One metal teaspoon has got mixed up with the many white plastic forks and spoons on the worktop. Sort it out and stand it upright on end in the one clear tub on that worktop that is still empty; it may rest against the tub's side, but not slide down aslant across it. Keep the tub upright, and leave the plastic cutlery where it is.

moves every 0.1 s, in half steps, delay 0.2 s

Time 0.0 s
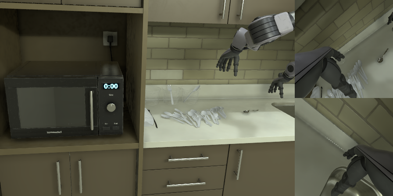C518 R716621682500600500483500599096t515488623i526605624m505606625r484606622l460602603e767553592 L617574617500600500517500401096t515512623i526395624m505394625r484394622l460398603e609513512

hold
B500503503
B498512512
B496524525
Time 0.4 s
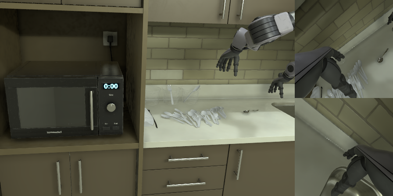C518 R716621682500600500483500599096t515488623i526605624m505606625r484606622l460602603e767553592 L617574617500600500517500401096t515512623i526395624m505394625r484394622l460398603e609513512

B493537539
B491547549
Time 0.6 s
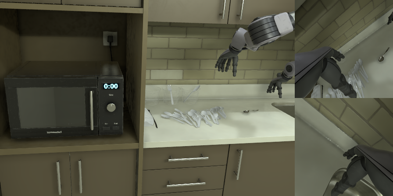C518 R711621681500600500481500598096t515488623i526605624m505606625r484606622l460602603e764553592 L613574614500600500519500402096t515512623i526395624m505394625r484394622l460398603e608513510

B489556558
B488562564
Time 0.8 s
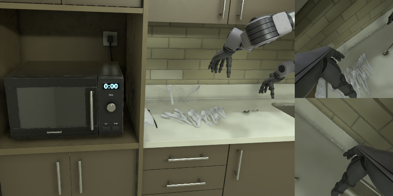C518 R694621675500600500475500597096t515488623i526605624m505606625r484606622l460602603e755553590 L600574603500600500525500403096t515512623i526395624m505394625r484394622l460398603e602513501

B486567570
B486567570
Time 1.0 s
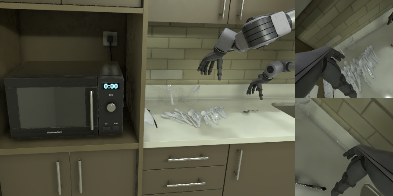C518 R670621666500600500467500594096t515488623i526605624m505606625r484606622l460602603e739553587 L583574586500600500533500406096t515512623i526395624m505394625r484394622l460398603e594513486

B485567570
B487563566
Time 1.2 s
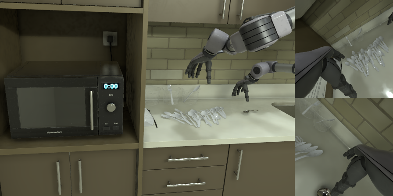C518 R643620653500600500458500591096t515488623i526605624m505606625r484606622l460602603e720553581 L564573564500600500542500409096t515512623i526395624m505394625r484394622l460398603e586513466

B488558561
B490548551
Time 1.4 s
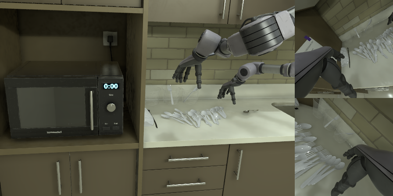C518 R624621641500600500451500587096t515488623i526605624m505606625r484606622l460602603e702553573 L552573547500600500549500413096t515512623i526395624m505394625r484394622l460398603e580513445

B492539541
B495528531
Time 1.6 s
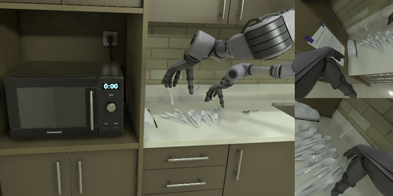C518 R598621621500600500442500581096t515488623i526605624m505606625r484606622l460602603e686553564 L537573520500600500558500419096t515512623i526395624m505394625r484394622l460398603e576513426

B498516517
hold
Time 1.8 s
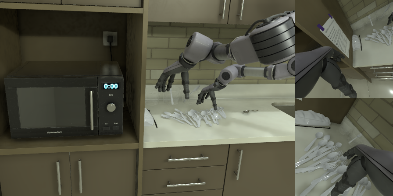C518 R586621610500600500437500578096t515488623i526605624m505606625r484606622l460602603e676553557 L530573505500600500563500422096t515512623i526395624m505394625r484394622l460398603e575513412

hold
hold
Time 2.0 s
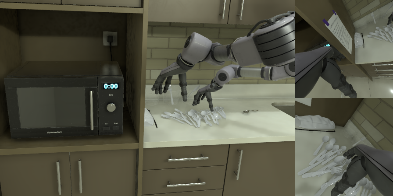C518 R582621606500600500436500577096t515488623i526605624m505606625r484606622l460602603e671553554 L528573500500600500564500423096t515512623i526395624m505394625r484394622l460398603e575513406

hold
hold
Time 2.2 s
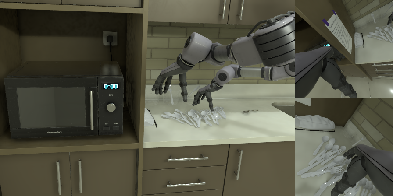C518 R582621607500600500436500577096t515488623i526605624m505606625r484606622l460602603e671553554 L529574501500600500564500423096t515512623i526395624m505394625r484394622l460398603e575513406

hold
hold
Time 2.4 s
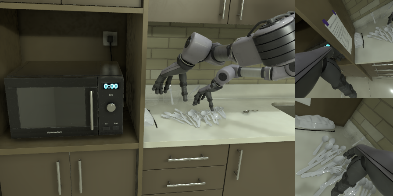C518 R582621607500600500436500577096t515488623i526605624m505606625r484606622l460602603e671553554 L529574501500600500564500423096t515512623i526395624m505394625r484394622l460398603e575513406

R502500504
R505502512504504502500
R512502525508510503500
R519504537512514505500
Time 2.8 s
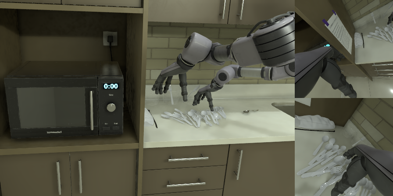C518 R582621607500600500436500577096t515488623i526605624m505606625r484606622l460602603e671553554 L529573501500600500564500423096t515512623i526395624m505394625r484394622l460398603e575513406

R526502552518516507500
R534502564521520511500
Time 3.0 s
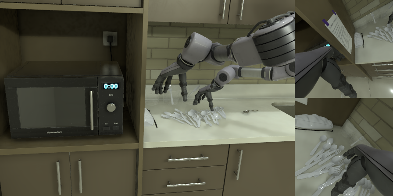C518 R583621609499600502438497579096t515488623i526605624m505606625r484606622l460602603e672553554 L529574501500600500564500423096t515512623i526395624m505394625r484394622l460398603e575513406

R541498575525522516500
R547494581529522518500
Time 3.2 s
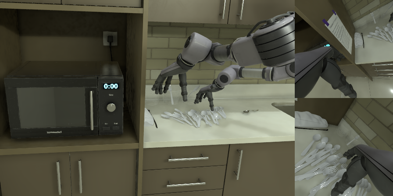C518 R586621614497600508443492582096t515488623i526605624m505606625r484606622l460602603e673554555 L528573501500600500564500423096t515512623i526395624m505394625r484394622l460398603e575513406

R552488586533520520500
R556480586536518525500
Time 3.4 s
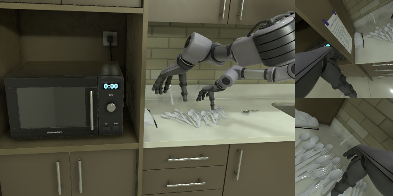C518 R589621622492598517450482585096t515488623i526605624m505606625r484606622l460602603e676556555 L528573501500600500564500423096t515512623i526395624m505394625r484394622l460398603e575513406

R558474584538514527500
R561468578538506529500
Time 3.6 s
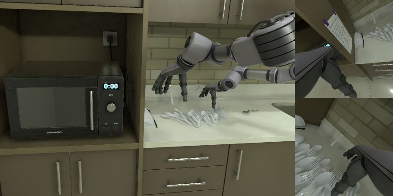C518 R594620632487595528459469586096t515488623i526605624m505606625r484606622l460602603e679558556 L529573501500600500564500423096t515512623i526395624m505394625r484394622l460398603e575513406

R559462570536498529500
R560460560532490528500
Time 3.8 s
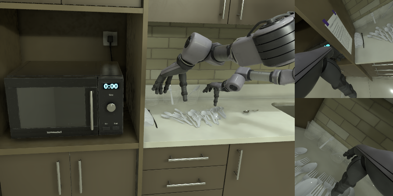C518 R600617641480589542467454582096t515488623i526605624m505606625r484606622l460602603e684560556 L529574501500600500564500423096t515512623i526395624m505394625r484394622l460398603e575513406

R555460546528482528500
R554464532522476524500
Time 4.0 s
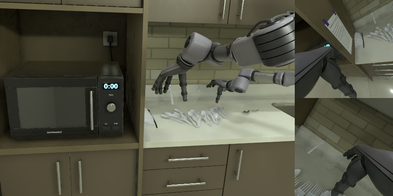C518 R606613649471580552472440575096t515488623i526605624m505606625r484606622l460602603e689562557 L529573501500600500564500423096t515512623i526395624m505394625r484394622l460398603e575513406

R551470518513470519500
R550476507505466514500e558514504
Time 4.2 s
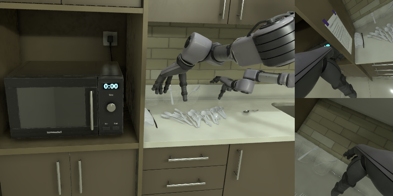C518 R611608655460571558474430567096t515488623i526605624m505606625r484606622l460602603e694564558 L529573501500600500564500423096t515512623i526395624m505394625r484394622l460398603e575513406

R548486497495466510500e552510500
R549498487486466503500
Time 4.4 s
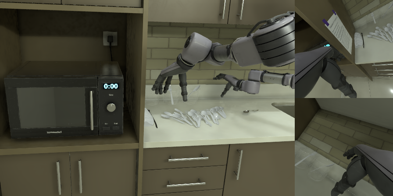C518 R616605657449565557472425561096t515488623i526605624m505606625r484606622l460602603e701566558 L528573501500600500564500423096t515512623i526395624m505394625r484394622l460398603e575513406

R555506488478470496500
R559516488471474490500
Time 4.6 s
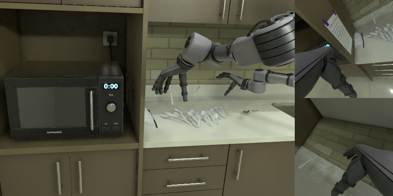C518 R620604657442563551469424557096t515488623i526605624m505606625r484606622l460602603e706567559 L529574501500600500564500423096t515512623i526395624m505394625r484394622l460398603e575513406

R563520486465482486500
R571522491461490481500
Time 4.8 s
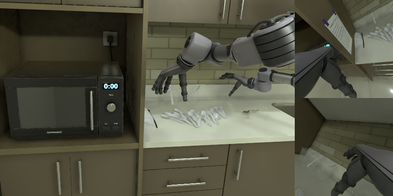C518 R626604655436567537460429558096t515488623i526605624m505606625r484606622l460602603e712568559 L529574501500600500564500423096t515512623i526395624m505394625r484394622l460398603e575513406

R575524493461498477500
R578522499462506475500
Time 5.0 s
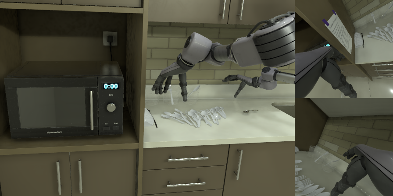C518 R633607653437574524452439563096t515488623i526605624m505606625r484606622l460602603e717568560 L528574501500600500564500423096t515512623i526395624m505394625r484394622l460398603e575513406

R580518502464512475500
R582514504468518474500
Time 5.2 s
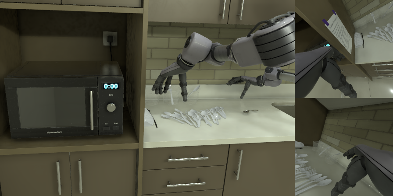C518 R641609652443582512446453570096t515488623i526605624m505606625r484606622l460602603e721568561 L529574501500600500564500423096t515512623i526395624m505394625r484394622l460398603e575513406

R578508507472522476500
R576506509476526476500
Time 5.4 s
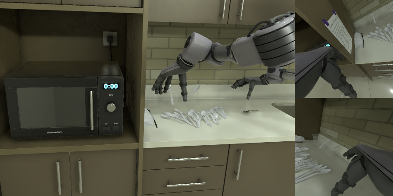C518 R649612651451587503446467577096t515488623i526605624m505606625r484606622l460602603e725567561 L528573501500600500564500423096t515512623i526395624m505394625r484394622l460398603e575513406

R570502509481526481500
R560498508485526483500
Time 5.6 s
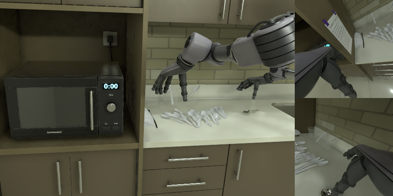C518 R658613652459591497449480584096t515488623i526605624m505606625r484606622l460602603e729567562 L528573501500600500564500423096t515512623i526395624m505394625r484394622l460398603e575513406

R552496508489524485500
R543496509491520487500
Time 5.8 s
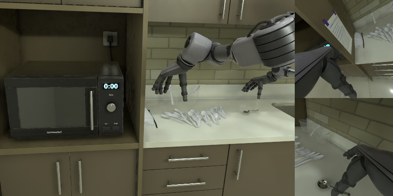C518 R666613653466594494457490590096t515488623i526605624m505606625r484606622l460602603e732566562 L529573501500600500564500423096t515512623i526395624m505394625r484394622l460398603e575513406

R534498506495514490500
R522496506496510494500
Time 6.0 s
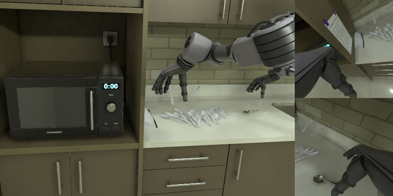C518 R671613654470595493465496593096t515488623i526605624m505606625r484606622l460602603e734566563 L529574501500600500564500423096t515512623i526395624m505394625r484394622l460398603e575513406

R512498501498506496500
hold
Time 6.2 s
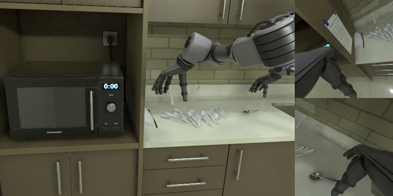C518 R675612654473596492470499595096t515488623i526605624m505606625r484606622l460602603e735566563 L529574501500600500564500423096t515512623i526395624m505394625r484394622l460398603e575513406

hold
hold
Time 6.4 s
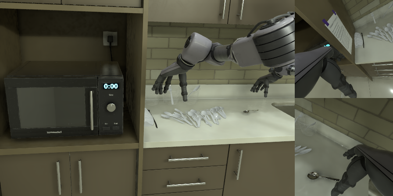C518 R677612655474596492472501596096t515488623i526605624m505606625r484606622l460602603e735565563 L529574501500600500564500423096t515512623i526395624m505394625r484394622l460398603e575513406

hold
Rm500497500
Rm500480498r501487501l501497502
Rm500453483r503461494l505476506
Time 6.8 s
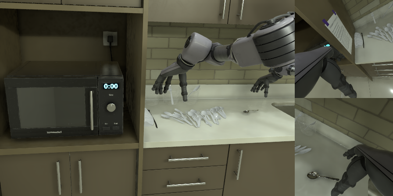C518 R677612655475596492472501596096t515488623i526605624m505606625r484606622l460602603e735565563 L529574501500600500564500423096t515512623i526395624m505394625r484394622l460398603e575513406

Ri500499500m500445459r505440468l511445493
Rm500463455r503451451l512442464
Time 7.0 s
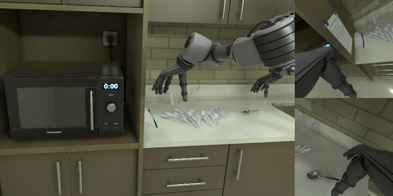C518 R677612655475596492472501596096t515488623i526605624m505599625r484603622l460601604e735565563 L529574501500600500564500423096t515512623i526395624m505394625r484394622l460398603e575513406

Rm500487469r501478455l506466452
Rl501493467
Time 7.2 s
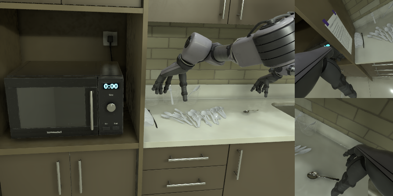C518 R677612655475596492472501596078t515488623i526605625m505557605r488562612l467571609e735565563 L529574501500600500564500423096t515512623i526395624m505394625r484394622l460398603e575513406

Rl500500490
Rt500501500i500497501r500500497l500501497
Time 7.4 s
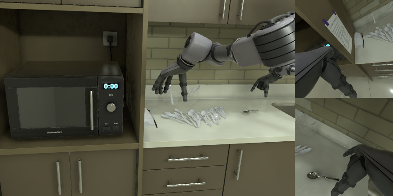C518 R677612655475596492472501596071t515488623i526604625m505544578r489540575l474536573e735565563 L529574501500600500564500423096t515512623i526395624m505394625r484394622l460398603e575513406

R500508502t500504501i499492501r500500499
R500522502t500507501i499489501
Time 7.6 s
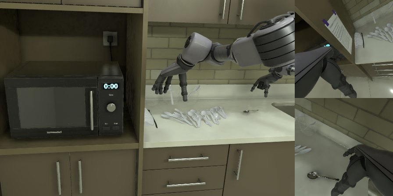C518 R677612655475596492472501596072t515488623i526604624m505544575r489540567l473537562e735565563 L529574501500600500564500423096t515512623i526395624m505394625r484394622l460398603e575513406

R500530500t500509501i499489500l500500499
R500532500t500510500i499490495
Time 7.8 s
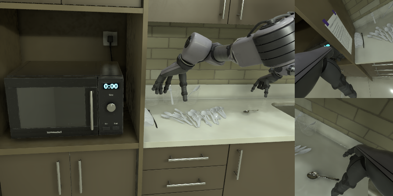C518 R677613655475596492472501596068t515490623i525600625m505544574r489540566l473538560e735565563 L529574501500600500564500423096t515512623i526395624m505394625r484394622l460398603e575513406

R500532500t500510498i499490491
R500532500t500510492i500490487
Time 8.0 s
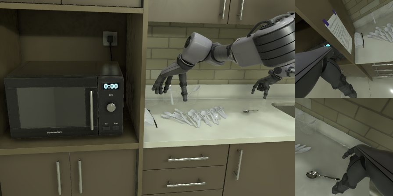C518 R677616655475596492472501596058t515495624i525592626m505544574r489540566l473538560e734566563 L529573501500600500564500423096t515512623i526395624m505394625r484394622l460398603e575513406

R500532500t500510488i499491489
R500530500t500510487i499491494
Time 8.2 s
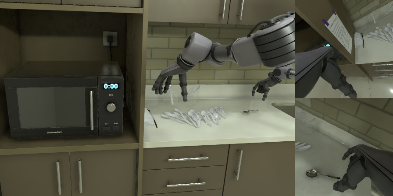C518 R677619655475596492472501596047t515502624i524584621m505544574r489540566l473538559e733566563 L529574501500600500564500423096t515512623i526395624m505394625r484394622l460398603e575513406

R500530500t500510492i499491498
R500532500t500510496i499494499
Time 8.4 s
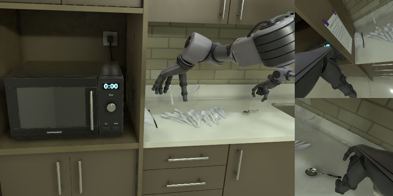C518 R677622655475596492472501596036t515510617i524578612m505544574r489540566l473538559e732566563 L529574501500600500564500423096t515512623i526395624m505394625r484394622l460398603e575513406

R500532500t500510499i499494500
R500530500t500505500
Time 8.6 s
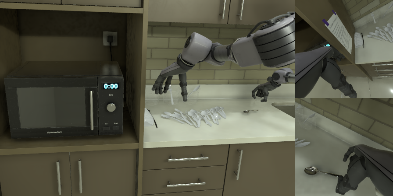C518 R677626655475596492472501596027t515516610i523572610m505544574r489540566l473538559e731566563 L529573501500600500564500423096t515512623i526395624m505394625r484394622l460398603e575513406

R500530500t500502500i500497500
R500528500
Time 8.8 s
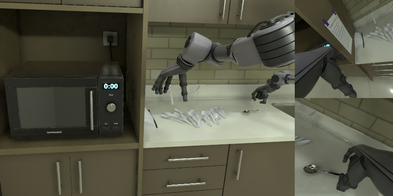C518 R677629655475596492472501596019t515522609i523568610m505544574r489540566l473538559e729566563 L529574501500600500564500423096t515512623i526395624m505394625r484394622l460398603e575513406

R500520500t500502500
Rt500499499
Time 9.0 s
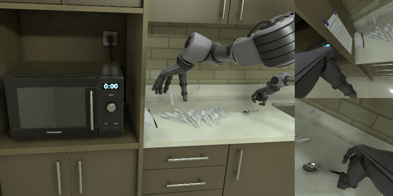C518 R677632655475596492472501596016t516525609i523566610m505544574r489540566l473538559e728566563 L529574501500600500564500423096t515512623i526395624m505394625r484394622l460398603e575513406

Rt500503498i499496498m500500499r500500499l500500499
Rt500501500i500500499m500499500r500501500l500499500
